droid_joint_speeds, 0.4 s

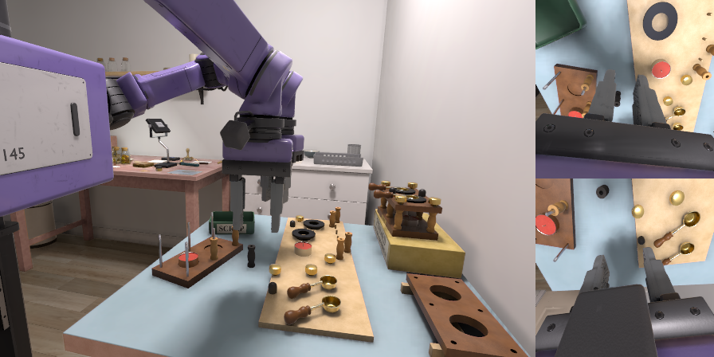R joints 121 16 61 96 -37 -84 2, 469 -16 113, -1 -1 -100, 100 -1 -1, 46. L joints 119 37 61 104 -42 -90 -28, 485 139 113, -1 0 -100, 92 -38 -1, 25. Torso joints 674. Base. Camera 522 -430 263, -9 98 -20, 100 10 2

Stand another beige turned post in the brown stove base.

[-0.37, -0.80, 0.06, -1.26, 0.23, -0.31, -0.15, 0.52, -0.22, 0.00, 0.04, -0.74, 0.06, -0.19, -0.58, 0.73, 0.000, 0.000, 0.000, 0.000]
